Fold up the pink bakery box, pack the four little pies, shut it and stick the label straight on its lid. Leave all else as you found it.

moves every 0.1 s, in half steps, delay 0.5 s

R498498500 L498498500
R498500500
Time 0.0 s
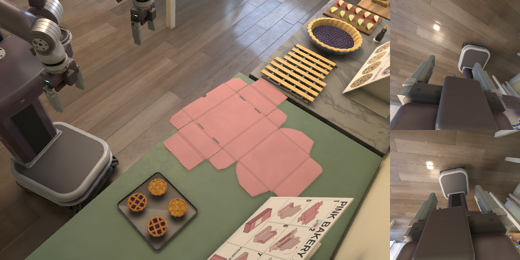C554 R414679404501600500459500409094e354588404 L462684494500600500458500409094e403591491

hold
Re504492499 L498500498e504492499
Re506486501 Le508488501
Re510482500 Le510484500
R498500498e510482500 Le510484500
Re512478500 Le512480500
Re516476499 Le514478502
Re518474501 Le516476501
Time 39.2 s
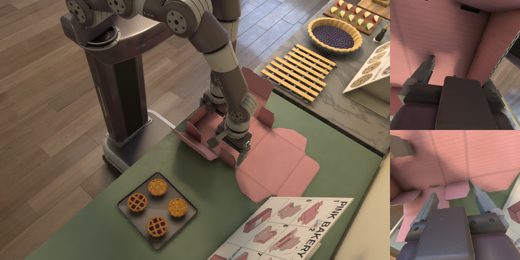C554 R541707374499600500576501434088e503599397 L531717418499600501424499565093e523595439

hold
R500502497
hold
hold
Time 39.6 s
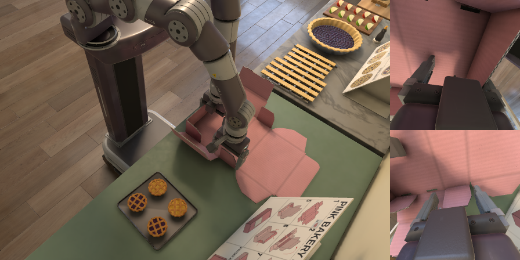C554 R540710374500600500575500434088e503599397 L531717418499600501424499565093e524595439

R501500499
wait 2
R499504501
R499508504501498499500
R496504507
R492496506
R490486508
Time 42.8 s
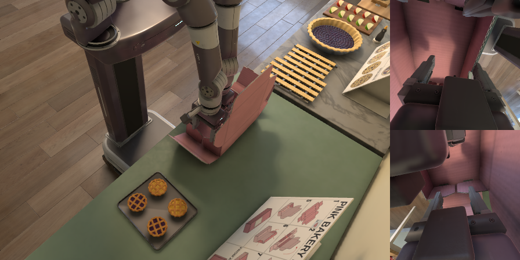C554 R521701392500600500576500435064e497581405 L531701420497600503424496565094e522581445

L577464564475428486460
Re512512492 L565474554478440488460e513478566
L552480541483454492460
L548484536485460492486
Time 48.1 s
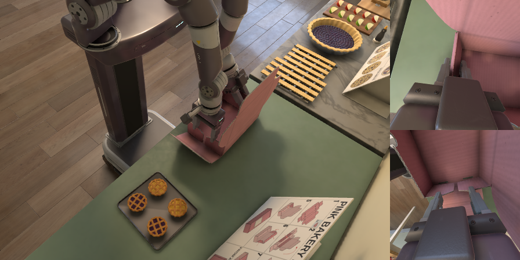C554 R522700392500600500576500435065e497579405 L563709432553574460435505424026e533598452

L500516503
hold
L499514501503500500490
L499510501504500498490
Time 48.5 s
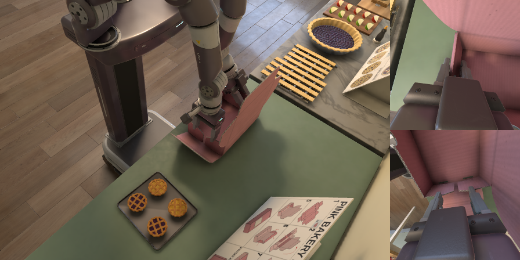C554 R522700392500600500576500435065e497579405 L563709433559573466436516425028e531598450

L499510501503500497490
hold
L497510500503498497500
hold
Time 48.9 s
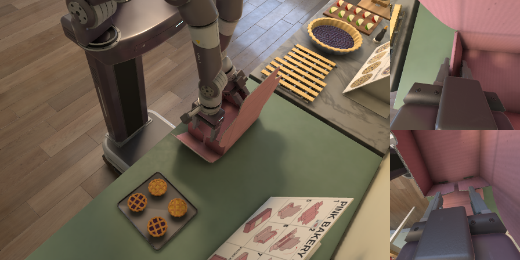C554 R522700392500600500576500435065e497579405 L564710433561573468437520425028e530600449

L497510500504500496492
L497510500504500496504
L499510501504500496504
hold
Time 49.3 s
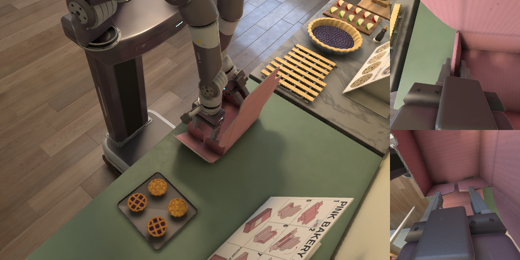C554 R522700392500600500576500435065e497580405 L564710433560573467436519425022e530599449

hold
hold
hold
hold
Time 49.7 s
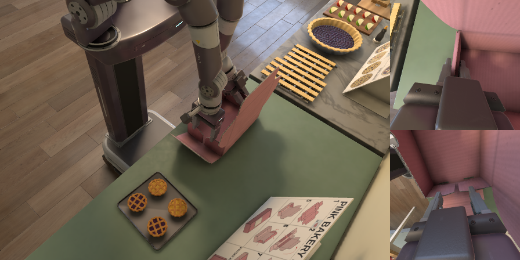C554 R521700392500600500576500435065e497580405 L564710433560573467436519425021e530599449

hold
hold
hold
R497476497500510500500 L499512499
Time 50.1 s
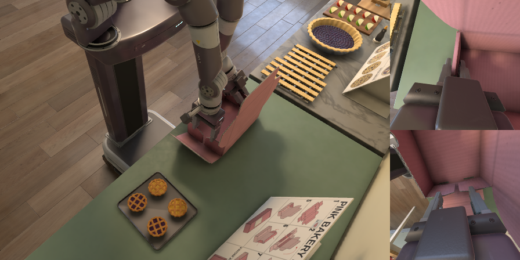C554 R521700392500600500576500435065e497580405 L564710433560573468436519425020e530600449

R493450496500522497500 L499516499503500497508
R484436491497540492500
R479438484495552490500
R485462487498538493500
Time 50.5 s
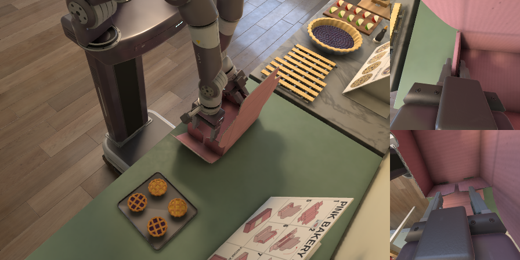C554 R521700392500600500576500435065e497580405 L564710433560573468437519425020e530600449

Re499482499
hold
R501500499
hold
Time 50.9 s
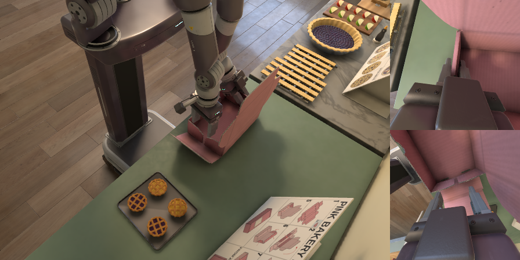C554 R519690391504600498561496421065e493572406 L564711434560573468436520425021e530600449

R491496495497514494460
R479490481495544482460 L499514499
R472486474492560476460
R475488477495552479474
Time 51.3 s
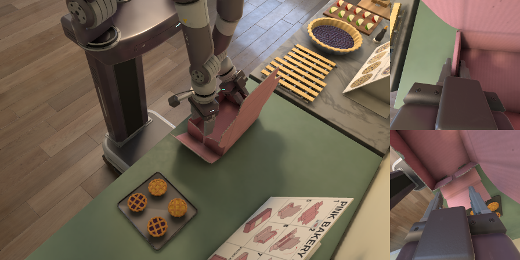C554 R518687389506600497551494414065e489567406 L564711434560573468436520425021e530600449

R484492485498538485500 L499516499
R484494485499534486500
R484492482501534484500
R479492475499544477500
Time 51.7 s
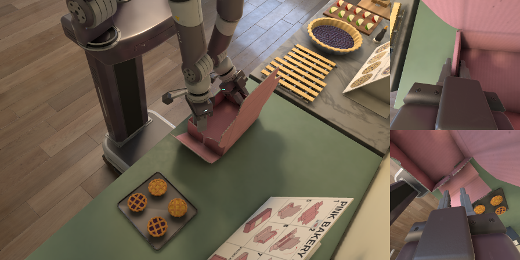C554 R514685386515598491526487404017e485564405 L564711434560573468436520425021e530600449

R474494466496558469500 L499516499
R474498452495564461500
R475506445496560453500
R482518443500550449500
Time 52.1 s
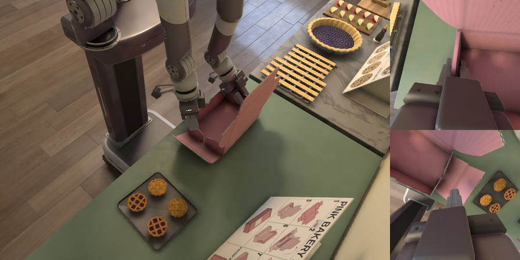C554 R511683383523596484497485401000e481562404 L564711434560573468436520425021e530600449

R492528447505540447500
R505534462511526456500 L499516499
R517536478515510468500
R515528489511500483500
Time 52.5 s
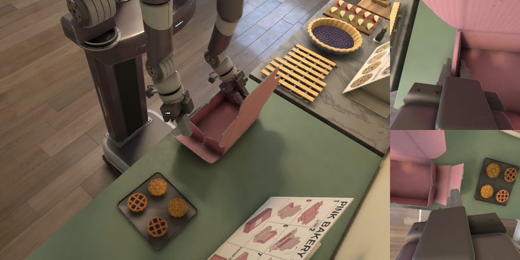C554 R505683374539587469452490413000e476565398 L564711434560574468436520425021e530600449

R506512497505498494500
hold
hold
hold
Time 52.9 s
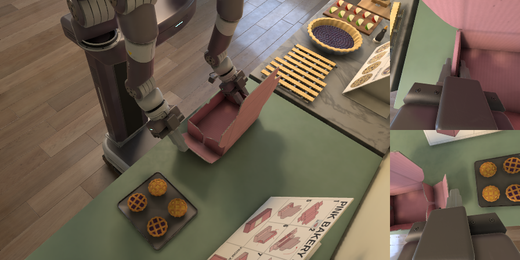C554 R506690366558574465436514425000e474579385 L564711434560574468436520425021e530600449

hold
hold
hold
L499516499
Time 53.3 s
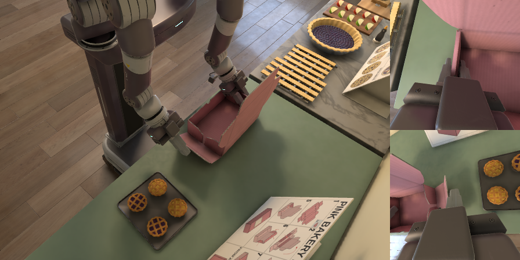C554 R506691366560573467437518425000e473581383 L564711434560574468436520425021e530600449

hold
hold
L499516499501500496510
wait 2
L501514499497498494500
hold
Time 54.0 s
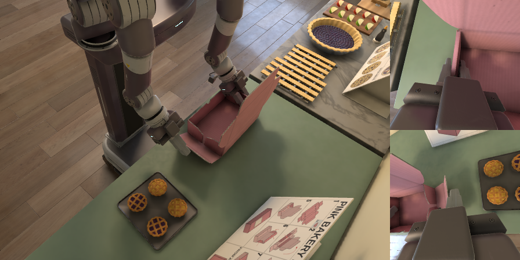C554 R506691366560573467437518425000e473581383 L564711434560574468436520425021e530600449

L501512499497498494491
hold
hold
hold
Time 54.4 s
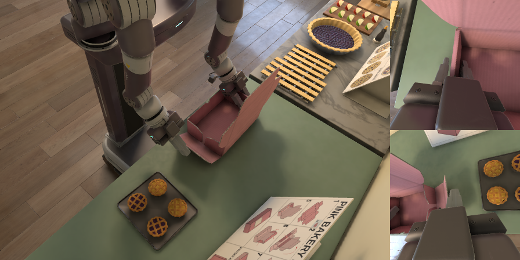C554 R506691365560573467437518425000e473581383 L563712433559575469436520426031e530600449

hold
R513504509511498491500
R526508521523498481500
R537506539527500476500 L503514500
R544502553526500478520
R541506553526498480500 L503516500
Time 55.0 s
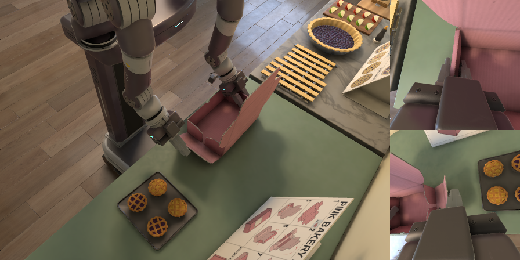C554 R506691365560573467437518425000e473581383 L563712433559575469436520426024e531600449

R535514545525498482536
R530524538520500483500
R528530534516500485520
R530520535503498497500
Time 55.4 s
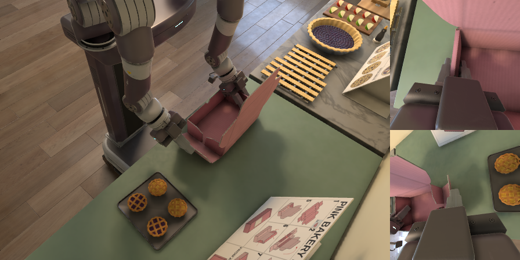C554 R512692371569569478441537429000e475585382 L563712433559575469436520426024e531600449

R530506538488498510500
R530500538477498519500
R528502534470500524500
R521506525469500526500
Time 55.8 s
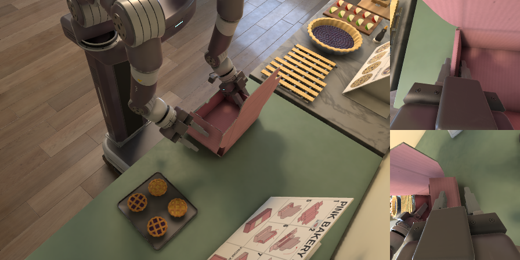C554 R520696380578562488447555436059e480594381 L563712433559575469436520426024e531600449

R515514516471500525496
R506524508480500519500
R500532500486500512487
R497538494489500509500
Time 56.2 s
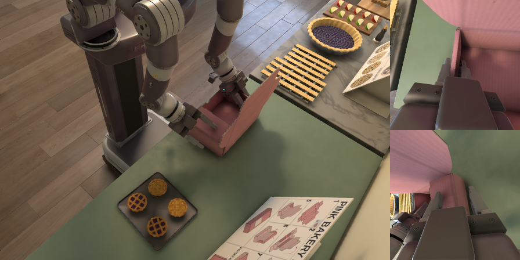C554 R526698388573566483443545431065e492591395 L563712433559575469436520426024e531600449

R494536492489500509488
R494528492485500513500
R492518490478500518487
R494508492477500519500
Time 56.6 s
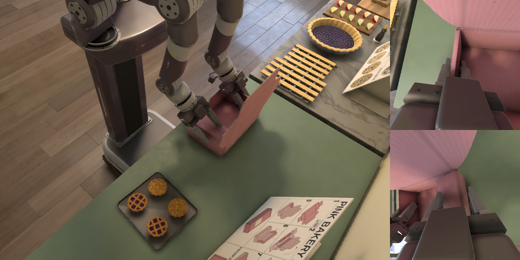C554 R529701391563572470438523425050e498592406 L563712433559575469436519426024e530600449

R492504490480502517484
R492504490488502510500
R498502496495500506511 L501516501498500493503
hold
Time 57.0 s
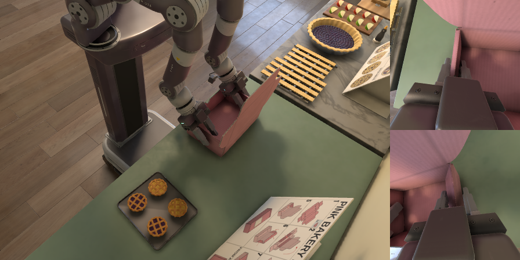C554 R528708390558573465437513423038e501597407 L563712433559575469436520426024e530600449

R499502499497502503500
hold
R499500499497500503500
R495502493486500512500
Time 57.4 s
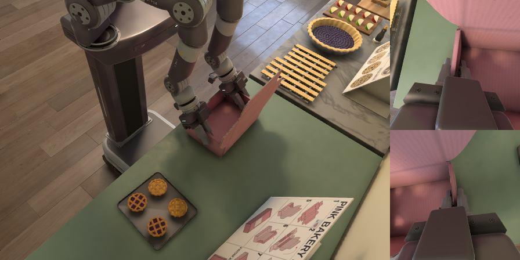C554 R527708388551574456437497423015e503598412 L563712433559575469436520426024e530600449

R492506490474500520500
R495512493481500515500
R497516494
R497512494497502503500
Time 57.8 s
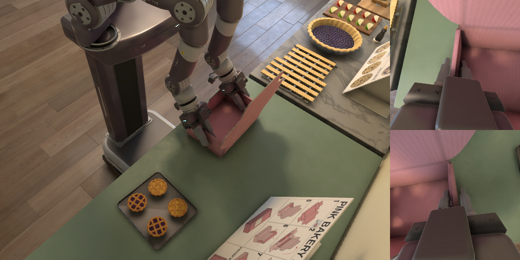C554 R527709388550574455436495423027e504598413 L563712433559575470436520426027e530600449

R496508496499502501488
R496508496
hold
hold
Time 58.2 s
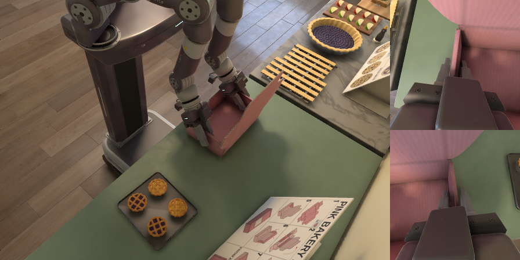C554 R526710388543573446438481424027e506600418 L563712433559575470436520426027e530600448

R497506494496500502500
hold
hold
hold
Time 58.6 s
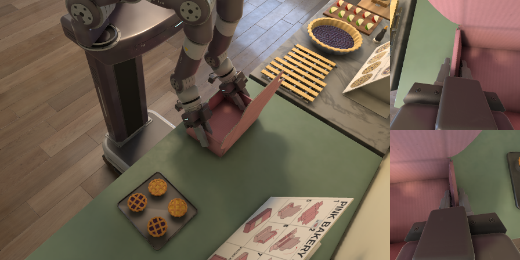C554 R526710388543573447437481424020e506600418 L563712433559575470436521426027e530600448

R498510496
R500514497496500502508 L503516500
hold
hold
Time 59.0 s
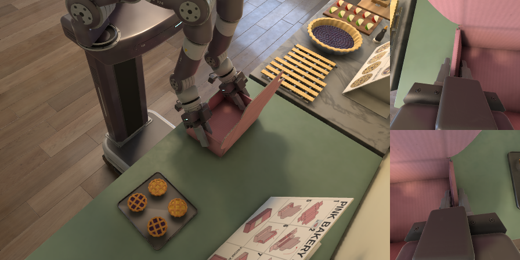C554 R526710388543573447438481424020e506600417 L563712433559575470436521426027e530600448

R500516497
hold
hold
R500518497
